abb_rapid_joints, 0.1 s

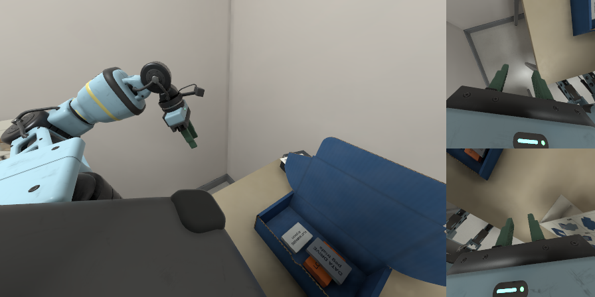R joints 152 59 -85 136 -68 92 30, 366 -213 266, 24 9 -97, 74 -66 12, 31. L joints 129 113 -73 127 -75 91 -9, 316 494 207, 30 -13 -94, -43 -90 -1, 50. Torso joints 343. Base. Head 59 36. Camera 181 76 479, 42 69 -59, 86 -52 0
T_ROB_R: MoveAbsJ [152.4,59.4,-84.7,135.8,-68.5,92.5,29.7], vmax, fine, tool0;
T_ROB_R: g_MoveTo 30.5;
T_ROB_L: MoveAbsJ [128.9,113.2,-73.0,126.9,-75.0,91.4,-9.3], vmax, fine, tool0;
T_ROB_L: g_MoveTo 49.8;
Set_torso [342.6];
Set_base [0.0,0.0,0.0];
Set_head [58.8,35.9];

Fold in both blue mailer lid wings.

Set_base [-3.4,21.6,0.8];
